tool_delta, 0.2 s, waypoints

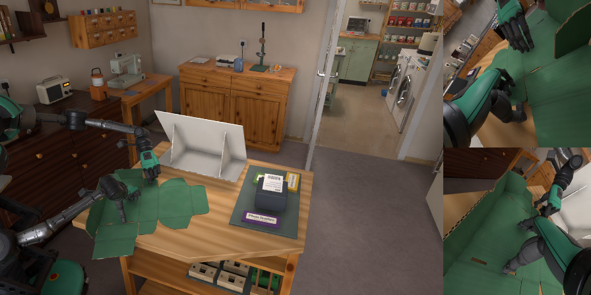R -338 777 864, 10 99 4, -9 -4 100, 96, tips 15 -12 123, 21 106 124, 4 107 126, -13 107 122, -28 104 102. L -295 791 1064, 10 99 -10, -36 13 92, 26, tips 17 -19 106, 16 -76 107, 6 -43 75, -10 -40 66, -21 -39 59. Base. Camera 791, 2 49 87, 100 -3 0

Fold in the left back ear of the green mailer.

R502499526502503502492t510519504i500500500m497495502r500500500 L497498507500501500499t500499500i500499500m500500499r500500500l501500500 B500500500
